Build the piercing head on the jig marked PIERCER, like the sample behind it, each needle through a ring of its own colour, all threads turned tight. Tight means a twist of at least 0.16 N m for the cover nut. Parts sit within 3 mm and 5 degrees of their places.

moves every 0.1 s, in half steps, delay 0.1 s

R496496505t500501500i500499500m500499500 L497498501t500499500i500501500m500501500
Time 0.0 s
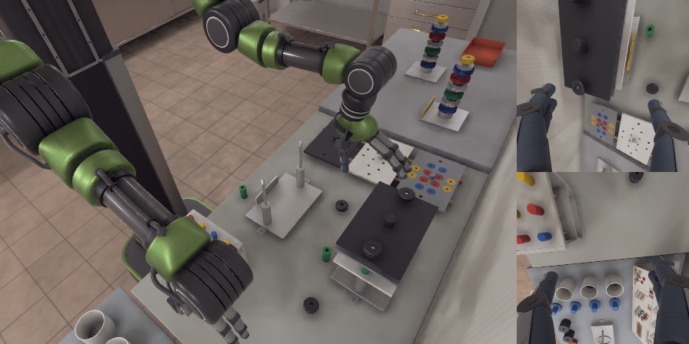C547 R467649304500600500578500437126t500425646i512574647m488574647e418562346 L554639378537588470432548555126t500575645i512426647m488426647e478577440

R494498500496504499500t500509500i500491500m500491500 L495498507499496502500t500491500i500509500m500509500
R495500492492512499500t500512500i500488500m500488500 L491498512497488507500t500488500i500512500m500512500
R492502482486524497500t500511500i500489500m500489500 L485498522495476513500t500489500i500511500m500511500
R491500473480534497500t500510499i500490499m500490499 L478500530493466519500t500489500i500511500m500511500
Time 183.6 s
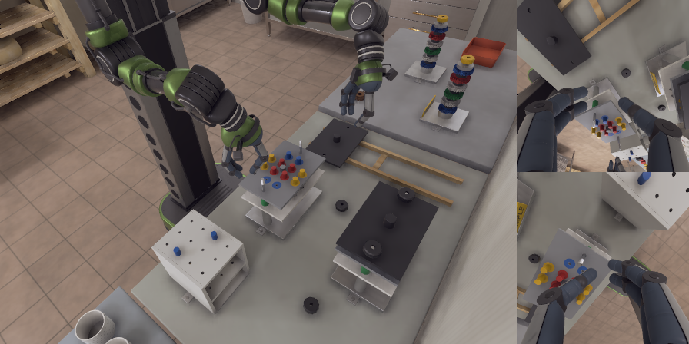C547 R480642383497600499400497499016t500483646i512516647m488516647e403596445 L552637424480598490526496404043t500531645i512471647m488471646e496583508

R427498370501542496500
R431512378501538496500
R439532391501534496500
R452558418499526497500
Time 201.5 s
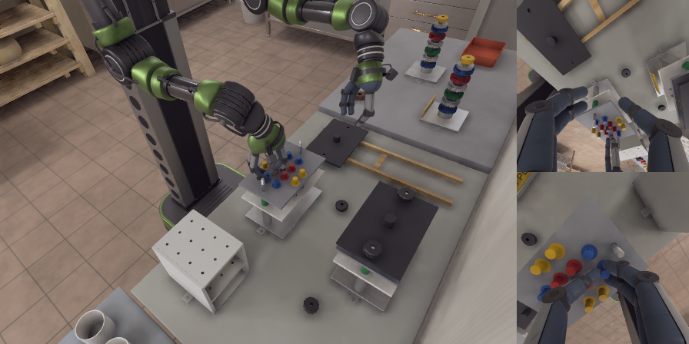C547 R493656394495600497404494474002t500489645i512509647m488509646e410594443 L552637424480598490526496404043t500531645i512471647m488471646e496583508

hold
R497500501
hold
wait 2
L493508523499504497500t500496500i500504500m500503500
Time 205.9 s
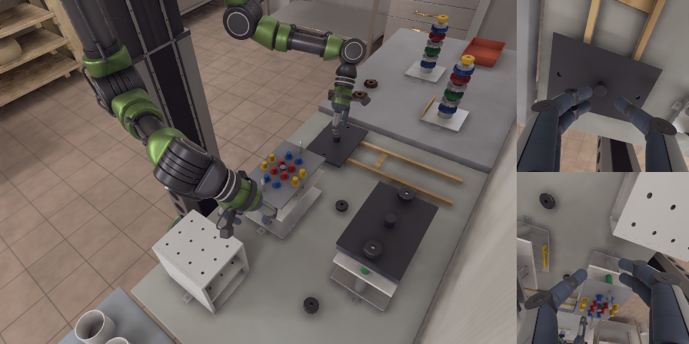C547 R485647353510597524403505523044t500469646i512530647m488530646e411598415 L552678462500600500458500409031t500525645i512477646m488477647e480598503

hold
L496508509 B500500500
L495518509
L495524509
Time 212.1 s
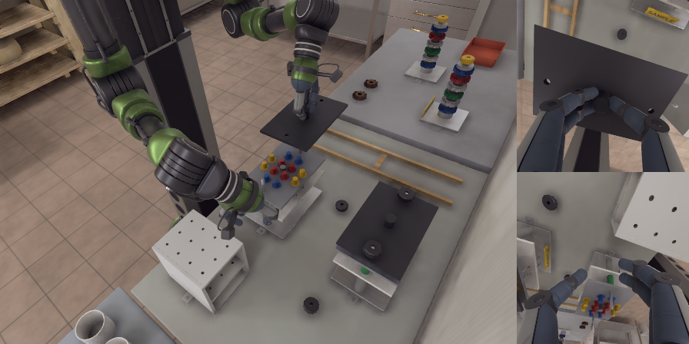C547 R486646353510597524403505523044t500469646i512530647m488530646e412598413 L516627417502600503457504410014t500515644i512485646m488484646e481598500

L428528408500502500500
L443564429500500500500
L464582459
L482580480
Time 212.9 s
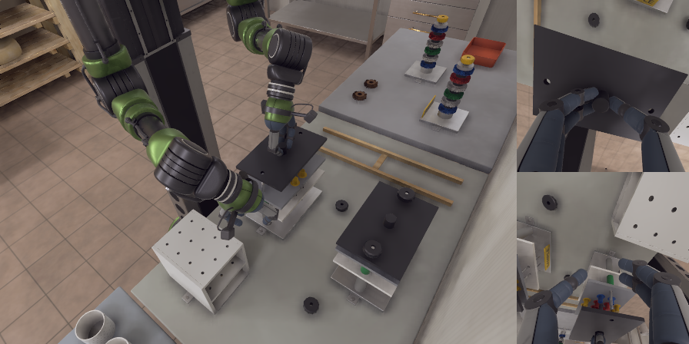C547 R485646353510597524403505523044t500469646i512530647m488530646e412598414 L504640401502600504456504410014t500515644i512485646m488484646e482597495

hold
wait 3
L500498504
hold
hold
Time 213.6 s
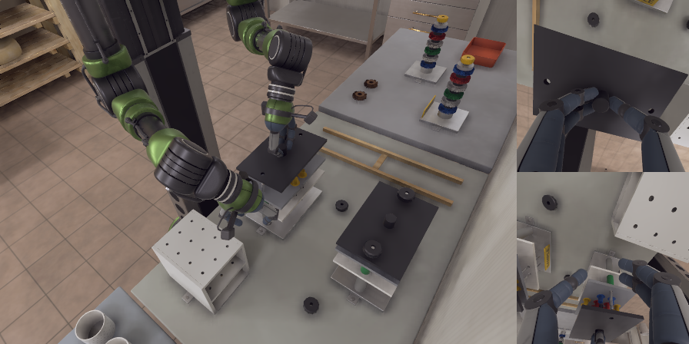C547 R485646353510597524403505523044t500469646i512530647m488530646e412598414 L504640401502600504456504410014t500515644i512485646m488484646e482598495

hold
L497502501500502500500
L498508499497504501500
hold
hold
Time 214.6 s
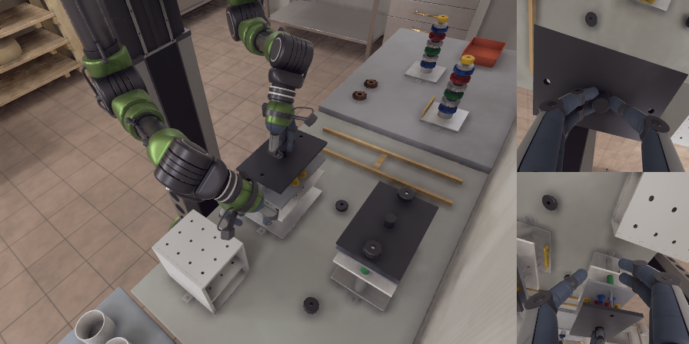C547 R485646353510597524403505523044t500469646i512530647m488530646e412598414 L504642401501600502455503411014t500515644i512485646m488484646e482598496

L499506502
L499506502
L499506502
L499506502m500513495
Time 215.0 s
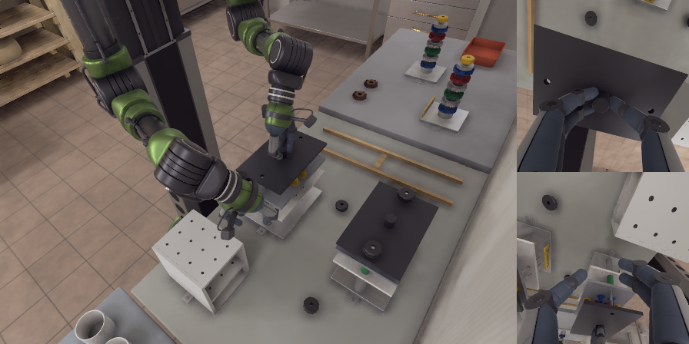C547 R485646353510597524403505523044t500469646i512530647m488530646e412598414 L504643401501600502455503411014t500515644i512485646m488484646e482598496

L499508502
hold
hold
hold
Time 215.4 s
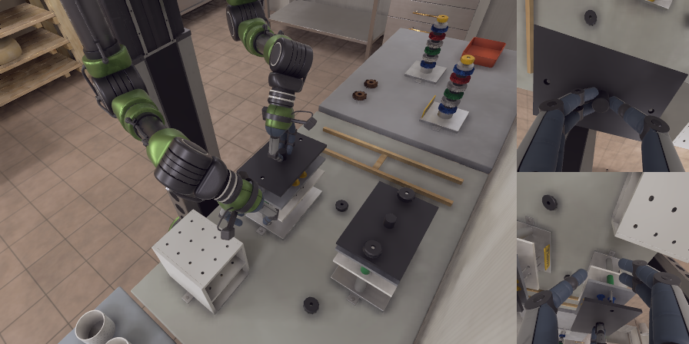C547 R485646353510597524403505523044t500469646i512530647m488530646e412598414 L504644401501600503455503411014t500515644i512485646m488484646e482598496

hold
L499508502
L499520502
L499530502
L499530504
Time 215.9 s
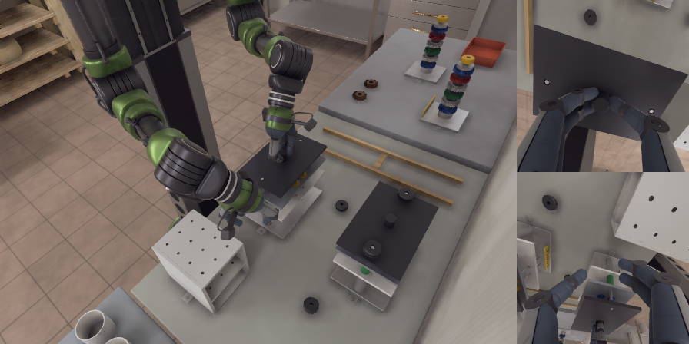C547 R485646353510597524403505523044t500469646i512530647m488530646e412598414 L504646400501600502455503411014t500515644i512485646m488484646e482598496

L499522504
hold
hold
hold
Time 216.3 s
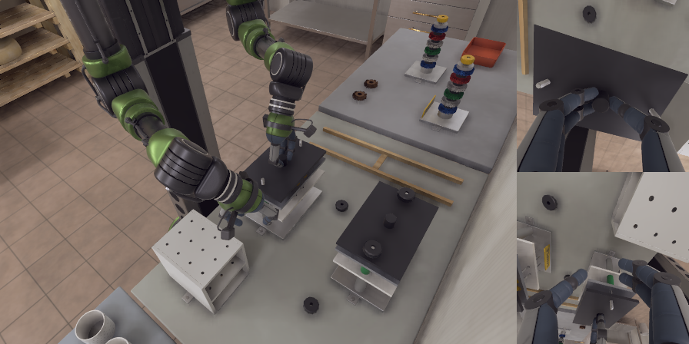C547 R485646353510597524403505523044t500469646i512530647m488530646e412598414 L504650401501600503455503411014t500515644i512485646m488484646e482598496

hold
L499500502t500494498i500506498m500507498
Lt500499500i500501500m500501500
Lt500502500i500498500m500499500
Lt500503500i500497500m500497500
Lt500504500i500496500m500496500
hold
Li500496500m500497500
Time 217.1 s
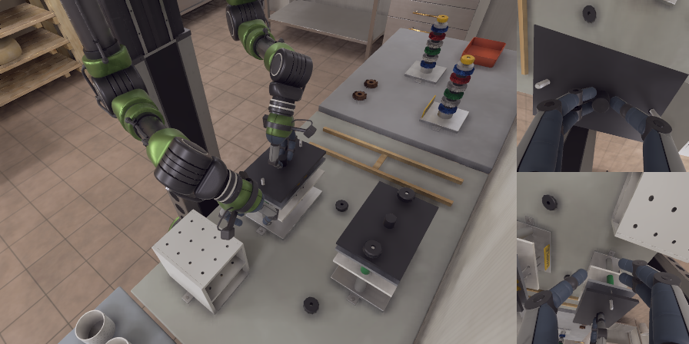C547 R485646353510597524403505523044t500469646i512530647m488530646e412598413 L504650401501600503455503411020t500519644i512482646m488481646e482598496

Lt500502501
Lt500502501
Lt500502501m500499500
L499498502t500502500i500499500
L499494502
L499478502
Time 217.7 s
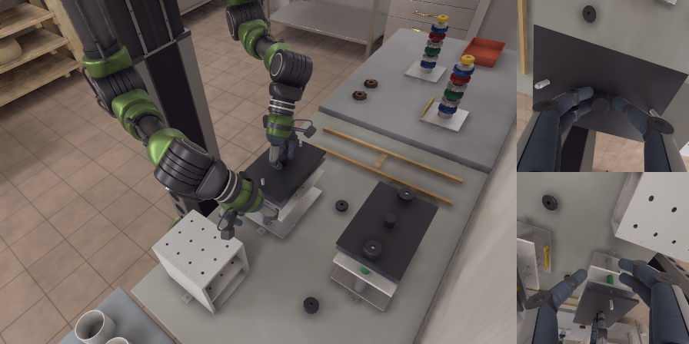C547 R485646353510597524403505523044t500469646i512530647m488530646e412598413 L504650401501600502455503411028t500523646i512478646m488478646e482598496

L499456502
L499424502
L499392502
L500368500
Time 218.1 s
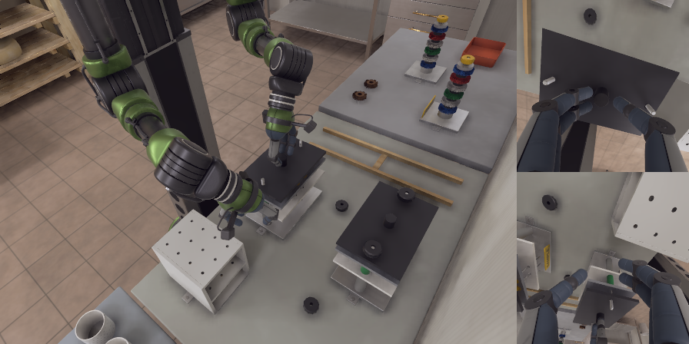C547 R485646353510597524403505523044t500469646i512530647m488530646e412598414 L504643401501600502455503411029t500524645i512478646m488478647e482598496

L502356501
L503354499502498501500t500508500i500492500m500492500
L506354496
L509374493t500506500
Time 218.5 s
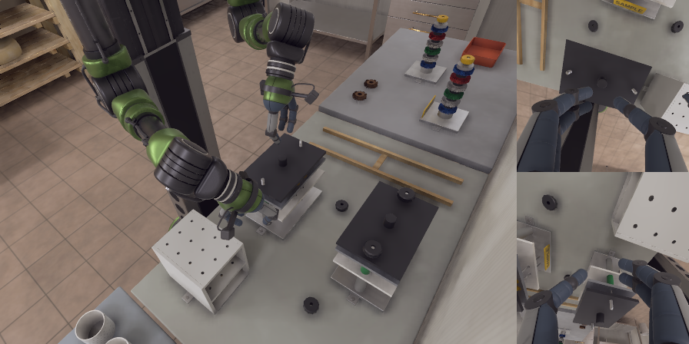C547 R485646353510597524403505523044t500469646i512530647m488530646e412598413 L504621400501600502455503411036t500527645i512474647m488474647e485597489

L515406489500498500500
L523450479500496500500
L535490469499492502500
L555524457499490502500
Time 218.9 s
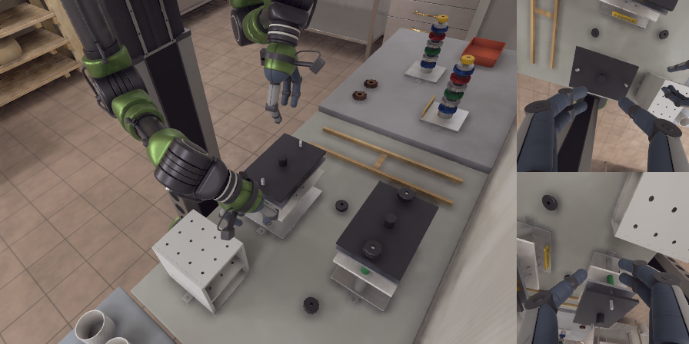C547 R485646353510597524403505523044t500469646i512530647m488530646e412598413 L506607398501600502456503410044t500531645i512470647m488470647e487595482

L577550448497486501500
L599566452498484499500
L612576465498480499500
L618578489496480499500
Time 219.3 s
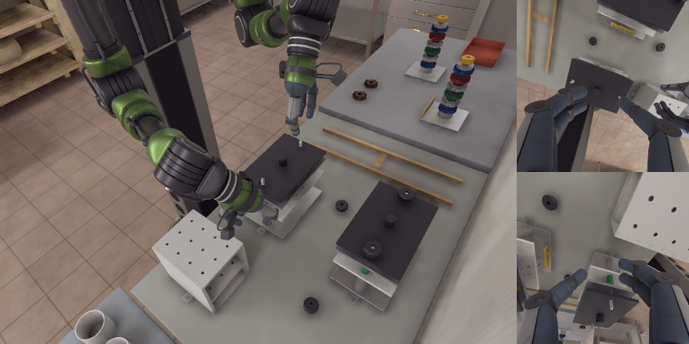C547 R485646353510597524403505523044t500469646i512530647m488530646e412598414 L517613390500600502462502407044t500531645i512470647m488470647e491594477

L618576510496480500500
L603566526496484499500
L582552533498488499500
L557548530498492499500
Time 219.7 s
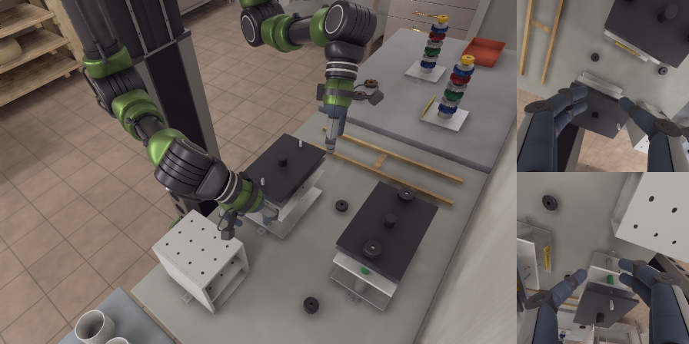C547 R486646353510597524403505523044t500469646i512530647m488530646e412598414 L536626390499600501473501404044t500531645i512470647m488470647e496593477

L540558524498494499500
L527582519
L520608514500496500500
L515630512
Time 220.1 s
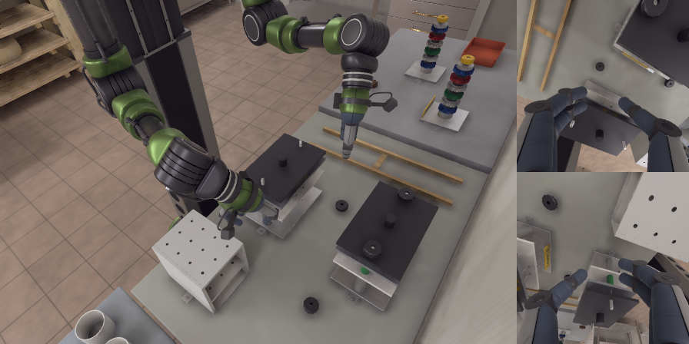C547 R485646353510597524403505523044t500469646i512530647m488530646e412598414 L543636393499600500476500403044t500531645i512470647m488470647e497593479

L509642510
L506646507499498497500
L504648506
L502648505
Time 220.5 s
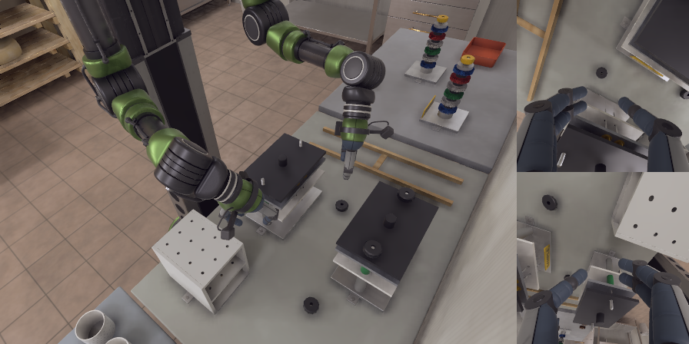C547 R486646353510597524403505523044t500469646i512530647m488530646e412598414 L545658394499600501477500403044t500531645i512470647m488470647e497593479

L500646504
L499632504
L499610504
L499578504
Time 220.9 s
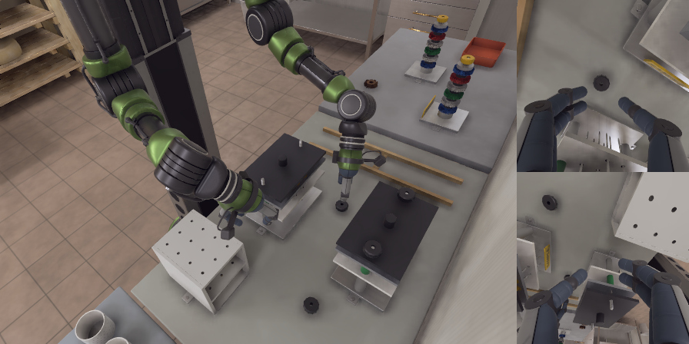C547 R485646353510597524403505523044t500469646i512530647m488530646e412598414 L545678394500600500477500403044t500531645i512470647m488470647e500592476

L499544502
hold
hold
hold
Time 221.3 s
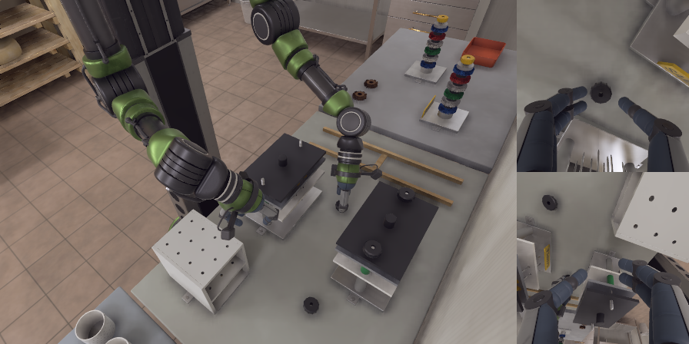C547 R486646353510597524403505523044t500469646i512530647m488530646e412598414 L545688394500600500477500403044t500531645i512470647m488470647e503590471

hold
L499516504
L500532504
L500540504
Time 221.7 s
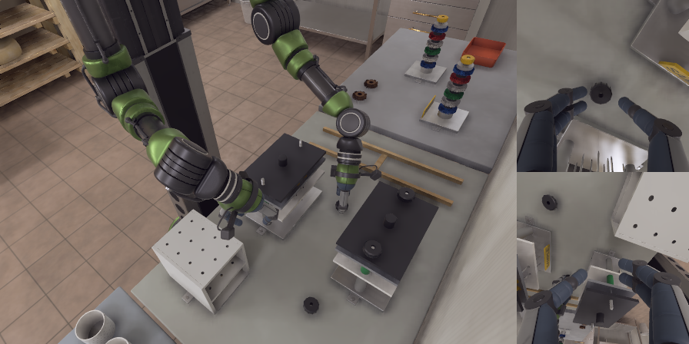C547 R485646353510597524403505523044t500469646i512530647m488530646e412598414 L545689395500600500477500403044t500531645i512470647m488470647e504589471

L501534503
L499522502
L499510502
hold
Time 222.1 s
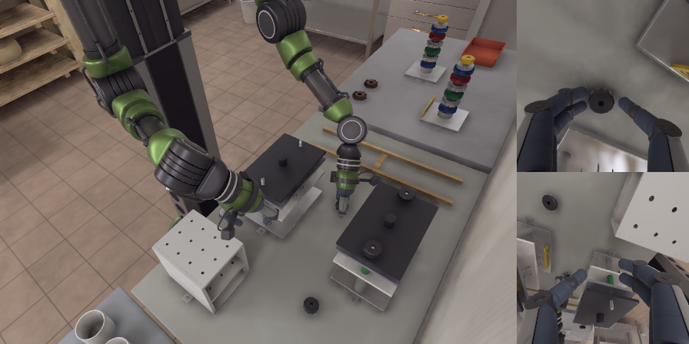C547 R486646353510597524403505523044t500469646i512530647m488530646e412598414 L546695395500600500477500403044t500531645i512470647m488470647e507586466

hold
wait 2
L499496502t500499500i500501500m500501500
L499494502t500495499i500504499m500504499
Lt500495500i500505500m500505500
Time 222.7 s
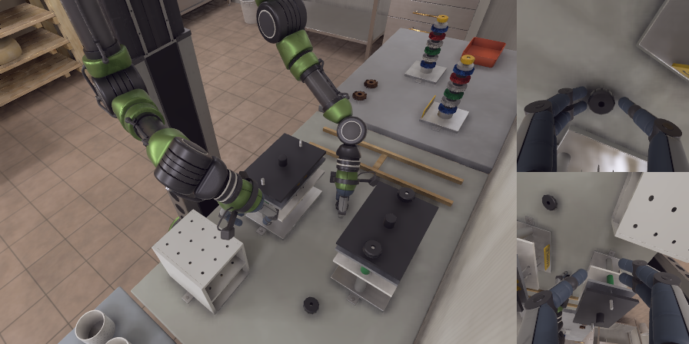C547 R485646353510597524403505523044t500469646i512530647m488530646e412598414 L546695395500600500477500403044t500531645i512470647m488470647e508586466

Lt500496500
Lt500496501i500504501m500504501
Lt500496500i500504500m500505500
Lt500495500i500505500m500505500
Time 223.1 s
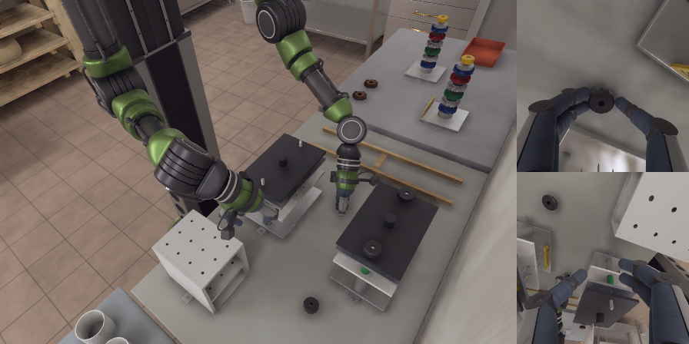C547 R485646353510597524403505523044t500469646i512530647m488530646e412598414 L546695395500600500477500403034t500526645i512474647m488475647e507587467

Lt500499500i500505500m500506500
Lt500497499i500502499m500502499
Lt500491497i500506498m500506498
Lt500485495i500509497m500509497
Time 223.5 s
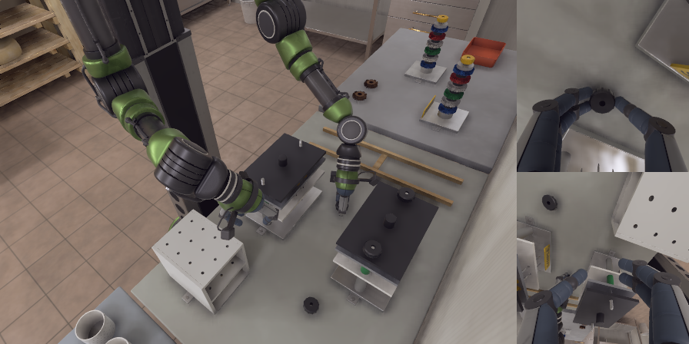C547 R485646353510597524403505523044t500469646i512530647m488530646e412598414 L546695395500600500477500403030t500524646i512477647m488478647e507587467

Lt500484494i500511496m500511496
Lt500485495i500512496m500512496
L499494502
L499474502
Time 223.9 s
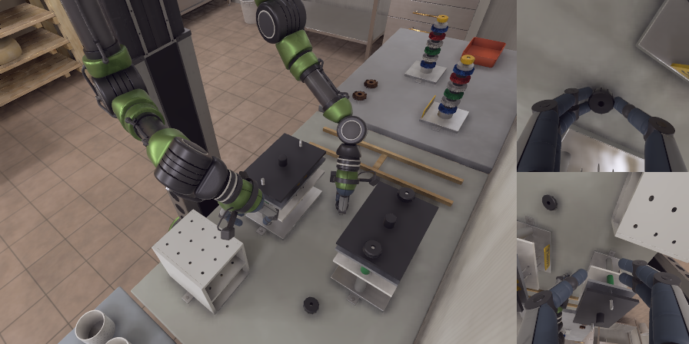C547 R485646353510597524403505523044t500469646i512530647m488530646e412598414 L546695395500600500477500403027t500522645i512478646m488478646e507587467

L499446502
L499410502
L499380504
L496362505
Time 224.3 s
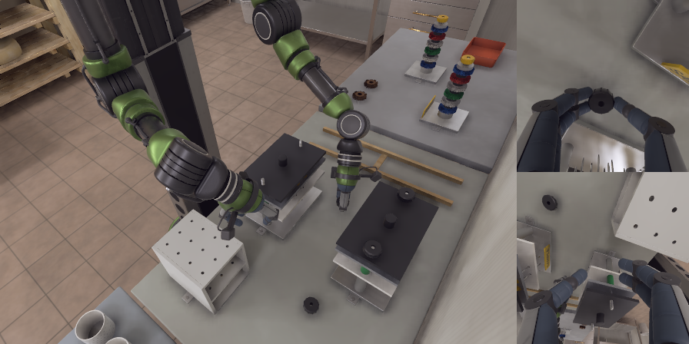C547 R486646353510597524403505523044t500469646i512530647m488530646e412598414 L546686395500600500477500403027t500522645i512478646m488478646e502591474

L495354507
L493354506500502500500
L492358505
L487380506502504501500
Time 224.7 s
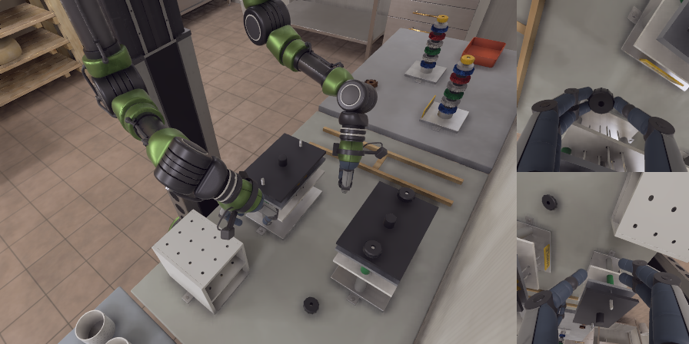C547 R485646353510597524403505523044t500469646i512530647m488530646e412598414 L545667395500600500477500403027t500522645i512478646m488478646e497593480

L480408507502506501500
L467436513502510501500
L450452519502516501500
L424456536502526501500
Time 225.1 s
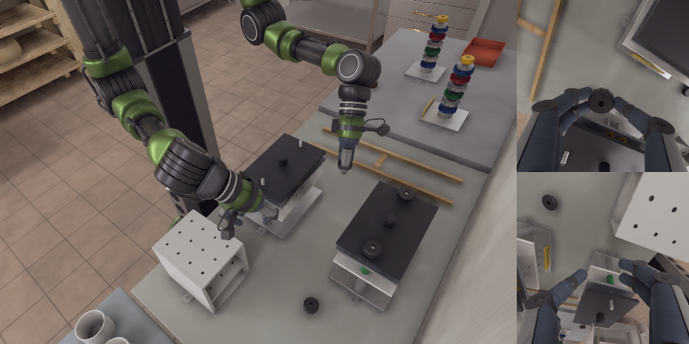C547 R486646353510597524403505523044t500469646i512530647m488530646e412598414 L542650396500600500473500404027t500522645i512478646m488478646e494595483

L405452552503534499500
L398446571503540499500
L400442582503542499500
L414446587503540499500
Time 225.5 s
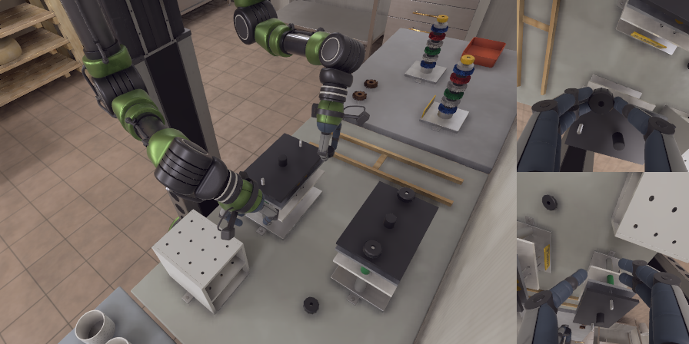C547 R486646353510597524403505523044t500469646i512530647m488530646e412598414 L530643402501600501460501409027t500522645i512478646m488478646e488597489

L430456583503534499500
L451476563502524501500
L470500540502516501500
L485526522
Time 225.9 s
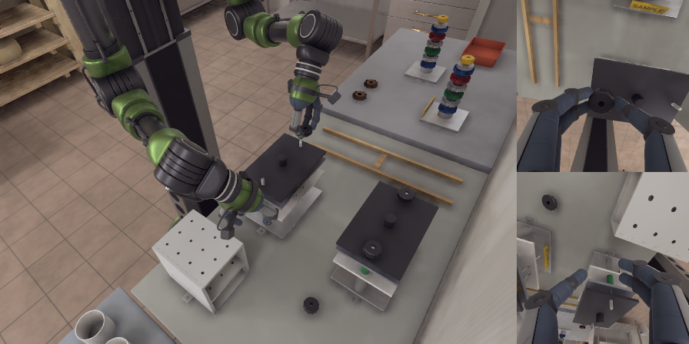C547 R485646353510597524403505523044t500469646i512530647m488530646e412598413 L518636416502600501442502419027t500522645i512478646m488478646e481598501

L494542511
L496538505
hold
hold
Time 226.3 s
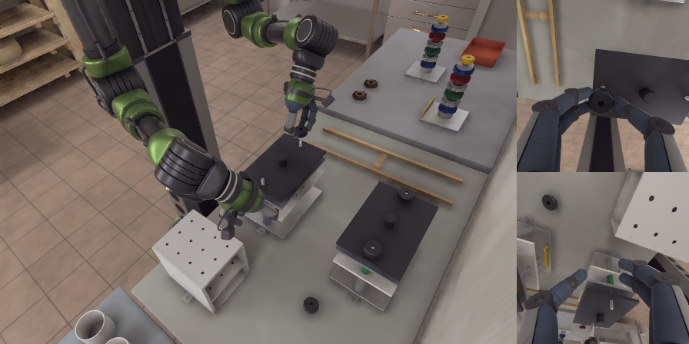C547 R486646353510597524403505523044t500469646i512530647m488530646e412598413 L517641418502600502440503420027t500522645i512478646m488478646e480598502

hold
hold
hold
L499504502
L499510502
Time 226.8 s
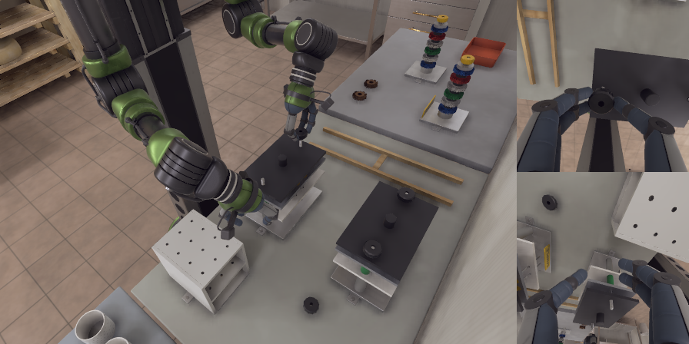C547 R485646353510597524403505523044t500469646i512530647m488530646e412598413 L517642418502600502440503420027t500522645i512478646m488478646e480598502

L499512502
L499510502
L499508502
L499508502t500487496m500513496
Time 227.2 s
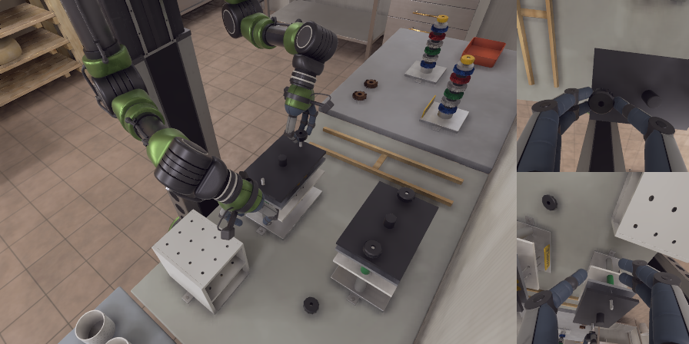C547 R486646353510597524403505523044t500469646i512530647m488530646e412598413 L517644418502600502440503420027t500522645i512478646m488478646e480598503

L499510502
L499510502
hold
hold
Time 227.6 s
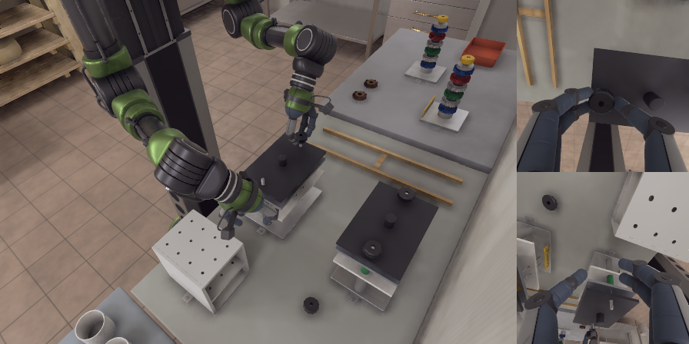C547 R485646353510597524403505523044t500469646i512530647m488530646e412598413 L517646418502600502440503420027t500522645i512478646m488478646e479598503

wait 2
L499504502
L499510502501500503500
L499514502
L499514502501500503500
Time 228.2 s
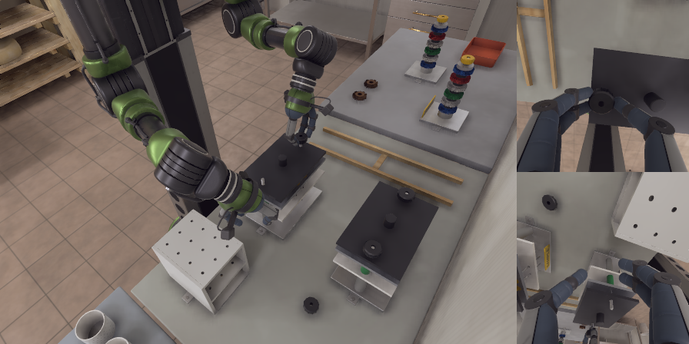C547 R485646353510597524403505523044t500469646i512530647m488530646e412598413 L517646418502600502440503420027t500522645i512478646m488478646e479598503

hold
hold
L499502502
hold
hold
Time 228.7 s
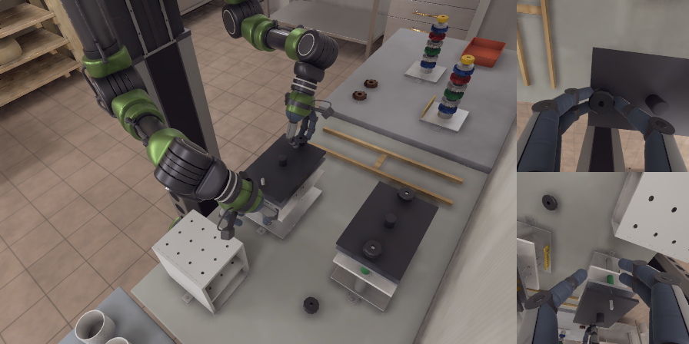C547 R485646353510597524403505523044t500469646i512530647m488530646e412598413 L517648417501600503440503420027t500522645i512478646m488478646e480598502

R509514493497504501500 Lt500490497i500508498m500509497
R520530480494508504500 Lt500497499i500503499m500503499
R537554465491514507500 L499504502t500501500i500499500m500499500
R549572455488518510500 Lt500502500i500498500m500498500
R557584445485522511500 L499500502t500503500i500497500m500497500
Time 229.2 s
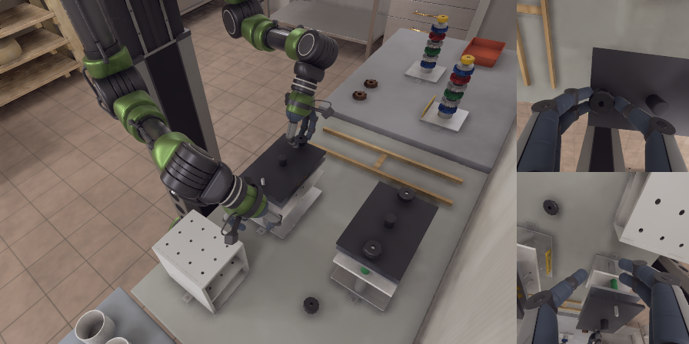C547 R489652349509597521404503527044t500469646i512530647m488530646e415597410 L517648417501600503440503420030t500524645i512477646m488477646e480598502

R562590442483522511500 L499490502t500504500i500496500m500496500
R563592441481524510500 L499470504t500505500i500495500m500495500
R563592441481524510500 L502450505500498500500t500505500m500495500
R561590442482524508500 L512444509499490502500
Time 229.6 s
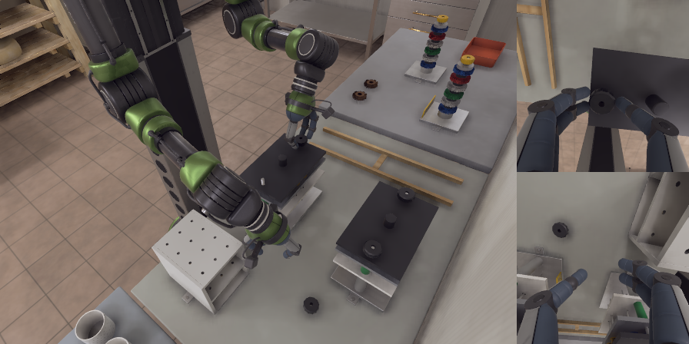C547 R498666340504599512408499538044t500469646i512530647m488530646e424596402 L517646417501600503440503420039t500529645i512472646m488473647e480598502

R558586443482522508500 L525450514499480502500
R550572453483520506500 L540460519497468501500i500499500
R539556464486516503500 L550468525497458501500
R525534479 L558474528497452501500
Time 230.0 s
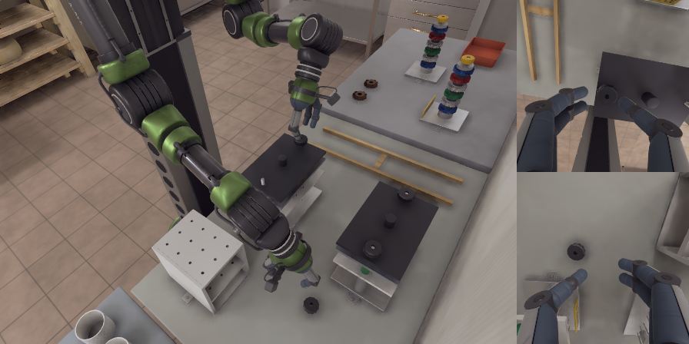C547 R506678331501600504412499548044t500469646i512530647m488530646e432592394 L520639419500600502447502415044t500531645i512471646m488470647e480598502

L559476531499450502500
L561476530499450502500
L559476531499450502500
L561476530497450501500
